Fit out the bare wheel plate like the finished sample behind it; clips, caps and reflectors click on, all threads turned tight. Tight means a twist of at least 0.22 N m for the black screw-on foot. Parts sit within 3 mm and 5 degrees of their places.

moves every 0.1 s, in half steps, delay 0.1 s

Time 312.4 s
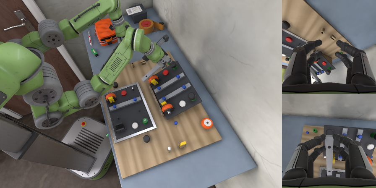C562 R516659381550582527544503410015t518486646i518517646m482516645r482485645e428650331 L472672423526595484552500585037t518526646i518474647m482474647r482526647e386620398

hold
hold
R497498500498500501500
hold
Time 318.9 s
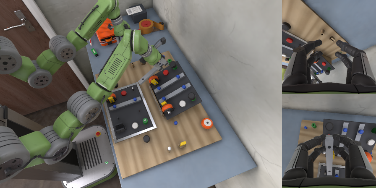C562 R513661380548584526545502411015t518486646i518517646m482516645r482485645e434635310 L470672425527595484551500586037t518526646i518474647m482474647r482526647e395634388

R492498515 L488498510 B499498493
R492498509500498500500 L488498507502498499500 B499499494
R492498506 L491498505 B499499496
R495498504 L494496502500498500500 B500500497
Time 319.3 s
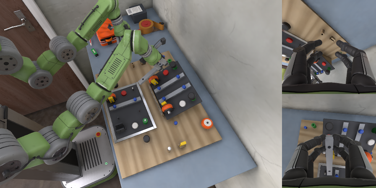C562 R513662380548584525544502410015t518486646i518517646m482516645r482485645e434634310 L470672425527595484551500586037t518526646i518474647m482474647r482526647e396635387

R497498503 L496498501
R503498487 L505500491500502500500
R499498480 L501500486 B503500500
R490496482500502500500 L493496485 B506499500
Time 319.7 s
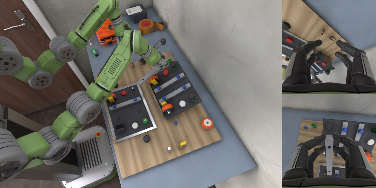C562 R513662379548584525544502410015t518486646i518517646m482516645r482485645e434634309 L471672424527595484552500586037t518526646i518474647m482474647r482526647e396635387

R481498487 L483496488 B510499500
R477500491 L478500490 B512500500
R475502489 L474500488 B514500500
R471500490 L473498489 B515500500
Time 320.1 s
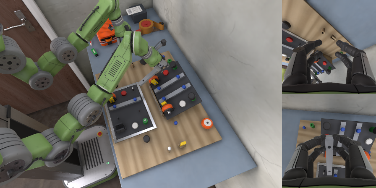C562 R513662378548584525543502410015t518486646i518517646m482516645r482485645e435636308 L471672423527595484552500586037t518526646i518474647m482474647r482526647e397636386

R471496487 L470498489 B515499500
R473496486 L474498488 B514500500
R478498490 L478498490 B511500500
R482498491 L482498491 B508500500
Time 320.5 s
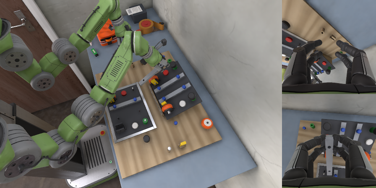C562 R514662378548584525543502410015t518486646i518517646m482516645r482485645e437638308 L471672423527595484552500586037t518526646i518474647m482474647r482526647e398637385

L488498495 B505500500
R493496495
hold
hold
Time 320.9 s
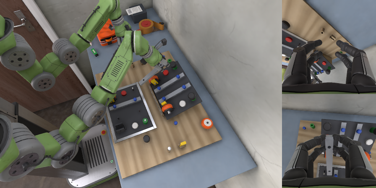C562 R514661379548584525543502410015t518486646i518517646m482516645r482485645e438639308 L471672424527595484552500586037t518526646i518474647m482474647r482526647e399637385

hold
R500500497
hold
hold
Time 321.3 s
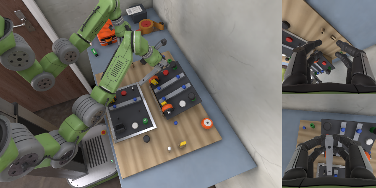C562 R514662379548584525543502410015t518486646i518517646m482516645r482485645e438639308 L471672423527595484552500585037t518526646i518474647m482474647r482526647e399637386

hold
R479504468514502491500
R458510441528504484500
R444524417527504488500
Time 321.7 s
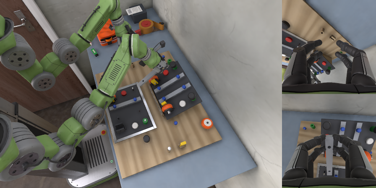C562 R512663376551581529543505410015t518486646i518517646m482516645r482485645e436641306 L471672424527595484552500585037t518526646i518474647m482474647r482526647e399637385

R438534411517502499500
R438550411503502513500
R441556414494502524500
R445560418484502534500
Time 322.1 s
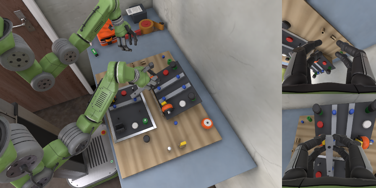C562 R499670358551578536541515410015t518486646i518517646m482516645r482485645e421655287 L471672423527595484552500585037t518526646i518474647m482474647r482526647e399637386

R443562420475502542500
R448564426467502548500
R456566435463502552500t500531482m500457472
R466564450464502548500
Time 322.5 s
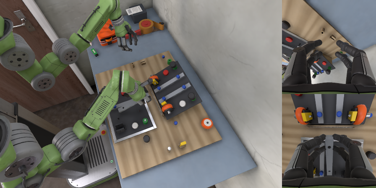C562 R488683343526594520536510407015t518486646i518517646m482516645r482485645e418652281 L471672423527595484552500585037t518526646i518474647m482474647r482526647e399637386

R478562464468502540500
R488550479476500528500
R494536490486500517500
R496518495
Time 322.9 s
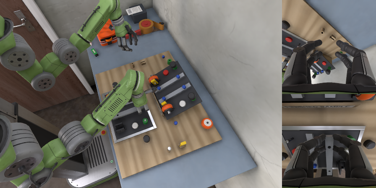C562 R484696336501600501534500406015t518486646i518517646m482516646r482485645e426648286 L471672423527595484552500585037t518526646i518474647m482474647r482526647e399637386

hold
hold
hold
hold
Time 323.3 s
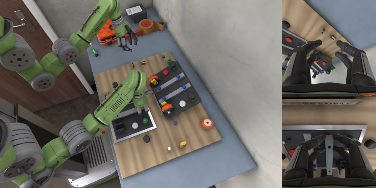C562 R483697336501600500534500406015t518486646i518517646m482516646r482485645e426648286 L471672423527595484552500585037t518526646i518474647m482474647r482526647e399637386

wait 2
R499500496
hold
R499500496
hold
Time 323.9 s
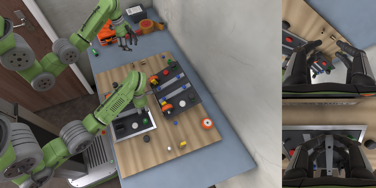C562 R484697336501600500534500406015t518486646i518517646m482516646r482485645e426648286 L471672423527595484552500585037t518526646i518474647m482474647r482526647e399637386

hold
R497502497498500501500
R495506497500500503500
R496512498e501516502 Le501498502
R496514498
R499510498
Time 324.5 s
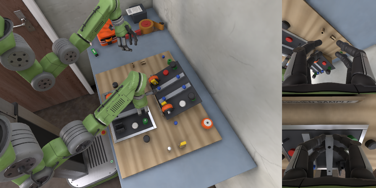C562 R483699336499600500534500406015t518486646i518517646m482516646r482485645e426649286 L471672423527595484552500585037t518526646i518474647m482474647r482526647e399637386

hold
hold
hold
R497510497
R497520497
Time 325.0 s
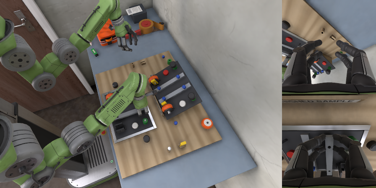C562 R483700336499600500534500406015t519486646i518517646m482516646r482485645e426651286 L471672423527595484552500585037t518526646i518474647m482474647r482526647e399637386

R497522497
R499514498
R499506498
hold
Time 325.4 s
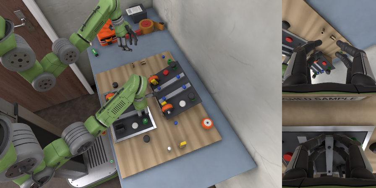C562 R483704336499600500534500406015t519486646i518517646m482516646r482485645e425652286 L471672423527595484552500585037t518526646i518474647m482474647r482526647e399637386

hold
Rt500524487i500466481m500466481r500533482
Rt500509497i500487496m500487496r500512496
Rt500499500i500500501m500500501r500500501
Rt500499500i500501500m500501500r500499500
Rt500499499i500502499m500501499r500499499
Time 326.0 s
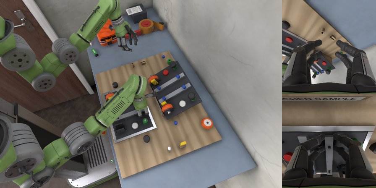C562 R483704336500600500534500406018t519483646i518518646m482517647r482483647e425653286 L471672423527595484552500585037t518526646i518474647m482474647r482526647e399637386

Rt500499499i500502499m500502499r500499499
Rt500495500i500505500m500505500r500496500
Rt500494501i500506501m500506501r500495501
Rt500493501i500506501m500506501r500494501
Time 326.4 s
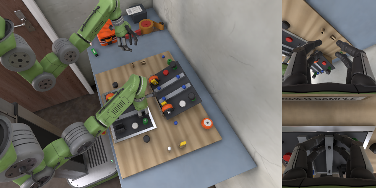C562 R483704336499600500534500406024t519480646i518521645m482520646r482481646e426653286 L471672423527595484552500585037t518526646i518474647m482474647r482526647e399637386

Rt500494501i500505501m500505501r500494501
Ri500504502m500505501
Rr500496501
Rt500502500i500498500m500497500r500503500
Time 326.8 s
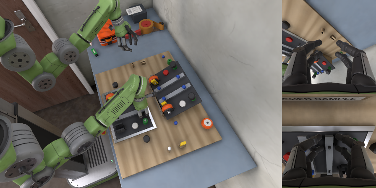C562 R483704336499600500534500406035t519474647i518524647m482526647r482475647e426652286 L471672423527595484552500585037t518526646i518474647m482474647r482526647e399637386

Rt500511497i500487496m500485496r500515496
Rt500518494i500476491m500474491r500526491
R500498497t500499501i500502501m500503501r500497501 L506498498500496500500t500502500i500498500m500498500r500502500
R505474496502494493500t500492502i500508502m500508502r500492502 L536496493499482496500
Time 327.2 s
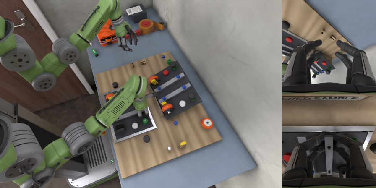C562 R483704335499600500534500406019t519482645i518517645m482517645r482482645e426653286 L472672423527595484551500586037t518527646i518474647m482473647r482527647e399637386

R512450493507486486500t500492503i500509503m500509503r500492502 L570498491499466490500
R523442486509462480500t500497501i500504501m500504501r500496501 L592508488501456489500
R533452477509438477500m500501500r500499500 L596520487499456490500
R541460474507424474500t500501499i500499499m500499499 L599528488498458488500
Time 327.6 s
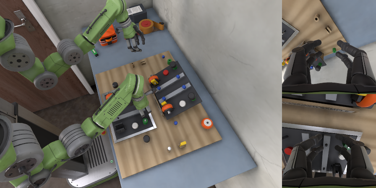C562 R488694333511599506556499417033t519475647i518524647m482524647r482476647e423653283 L489674422535593492527499596041t518528646i518472647m482472647r482528647e406639385

R544462471503420472500i500499500r500501500 L600532489500460487500
R544462468498420470500r500501500 L599534488501460489500
R543464464496420470500 L599534488501460489500
R542466463493420470500 L596536487501460489500
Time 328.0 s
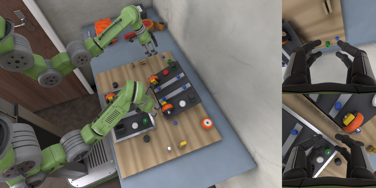C562 R497687328524596517590484459032t519476646i518524647m482523646r482476647e422658279 L509681420542591502500498600041t518528646i518472647m482472647r482528647e416641384

R540468461490420469500 L595538489501460489500
R539468460487420469500 L590540490501462489500
R538470458484420469500 L582540489501466489500
R535474458482420469500 L559538493501476492500
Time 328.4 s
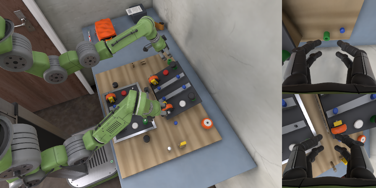C562 R505681321532592524594465507031t519476646i518524647m482523646r482477647e423661277 L526688419546588512477499597041t518528646i518472647m482472647r482528647e424641383

R532474455479420468500 L536532496501486494500
R528476453476422468500 L514518498
R527478451475422466500 L503506497
R524482451473422468500
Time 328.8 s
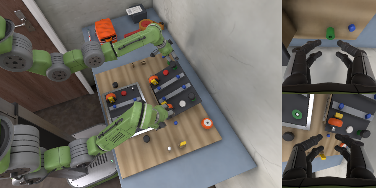C562 R513676311537588531560452565031t519476646i518524647m482523646r482477647e427663273 L533694418547587516468500595041t518528646i518472647m482472647r482528647e430641381

R522484448472422469500e541530489 Le500524500
R519486448470422470500 Le500524500
R518488446470424470500
R512492446468424474500
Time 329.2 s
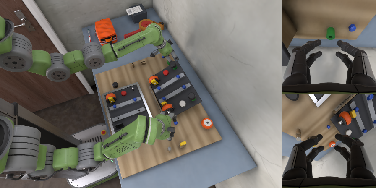C562 R517673301538586534513459590031t519476646i518524647m482523646r482477647e433667272 L533694418547587516468500595041t518528646i518472647m482472647r482528647e430643381

R506494445468422474500
R504496445468422477500
R501498445468422480500
R499500446467422483500
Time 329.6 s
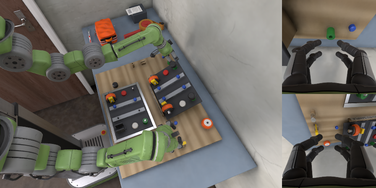C562 R518672289533588534451485586031t519476646i518524647m482523646r482477647e438666267 L533694418547587516468500595041t518528646i518472647m482472647r482528647e430643381

R496504446468422487500
R492506447470432499500
R487506451474446509500
R487504469483468511500
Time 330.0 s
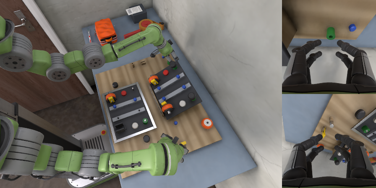C562 R517674279522593530418501557031t519476646i518524647m482523646r482477647e440661264 L533694418547587516468500595041t518528646i518472647m482472647r482528647e430643381

hold
hold
R498500501
hold
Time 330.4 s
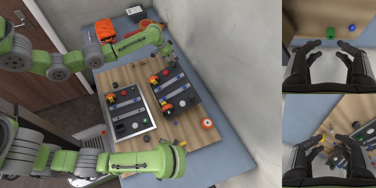C562 R516674276515595527413500549031t519476646i518524647m482523646r482477647e440654264 L533694418547587516468500595041t518528646i518472647m482472647r482528647e431643381

hold
L499500498
R497498503
hold
hold
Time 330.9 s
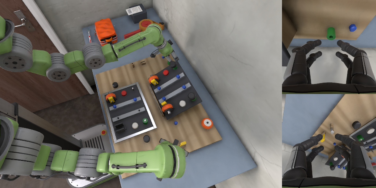C562 R516674276515595527413500549031t519476646i518524647m482523646r482477647e440654264 L533694417547587516468500595041t518528646i518472647m482472647r482528647e431643381

R497498500
hold
L497508503t500496500i500504500m500504500r500496500e501492502
L495524507t500496499i500507498m500507498r500493498
L494534508t500499500i500502500m500502500r500498500
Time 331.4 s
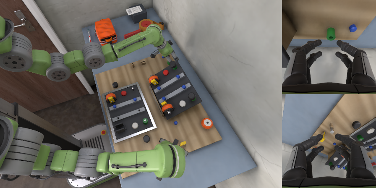C562 R516674276515595527413500549031t519476646i518524647m482523646r482477647e440654264 L533696418547587516468500595035t518525646i518475646m482475646r482525646e431642382

L494536505t500498499i500504499m500504499r500496499
L497522503500500497500t500491498i500512497m500512497r500488497
R497498500 Lt500499500i500502500m500502500r500498500
L497500500t500494499i500509498m500509498r500491498
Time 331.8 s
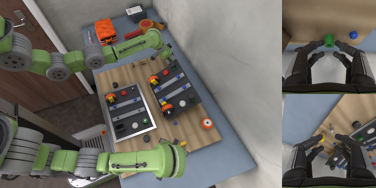C562 R516674276515595527413500549031t519476646i518524647m482523646r482477647e440654264 L533701419548586516468500595023t518521645i518482645m482482644r482518645e430644382

Lt500503502i500494502m500493502r500507502
Li500496502m500501502r500499502
Lt500503501m500501502r500499502
Li500499500
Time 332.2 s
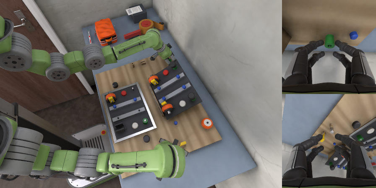C562 R516674276515595527413500549031t519476646i518524647m482523646r482477647e440654264 L533701419548586516468500595030t518523647i518478647m482481646r482519647e430645382

Lm500505500r500495500
Lm500505500r500495500
Lm500505500r500495500
Lm500505500r500494500
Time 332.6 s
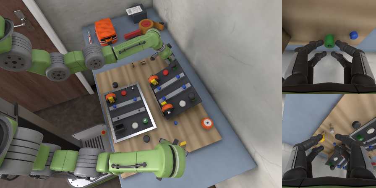C562 R516674276515595527413500549031t519476646i518524647m482523646r482477647e440654264 L533701419548586516468500595031t518524647i518478646m482487647r482513647e430645382

Lm500505500r500494500
Lm500505500r500494500
Lm500506500r500495500
Lt500493498i500509498m500508496r500492496
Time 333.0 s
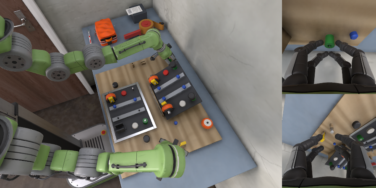C562 R516674276515595527413500549031t519476646i518524647m482523646r482477647e440654264 L533701419548586516468500595031t518524647i518478646m482492647r482507647e430645382

Lt500497500i500502500m500503499r500497499
Lt500496500i500504500
Lt500498499i500504499m500506497r500494497
Lt500491497i500514495m500516492r500484492
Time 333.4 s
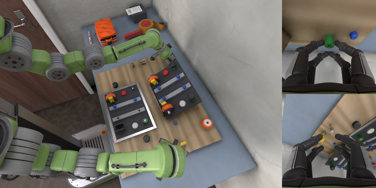C562 R516674276515595527413500549031t519476646i518524647m482523646r482477647e440654264 L533701419548586516468500595024t518520647i518481646m482493647r482506647e430645382

Lt500485494i500522491m500524487r500476487
Lt500484494i500522490m500524486r500476486
Li500522491m500525487r500475486
Lt500484494
